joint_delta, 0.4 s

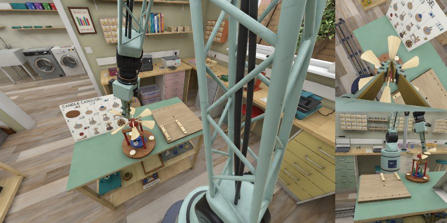R joints -12 15 126 22 28 -59, 618 187 304, 18 22 -96, 79 -61 1, 5. Torso joints 180. Base. Camera 56 174 758, 69 -32 -65, -42 -91 0

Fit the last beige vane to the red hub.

R501500504501497497495 B500500500
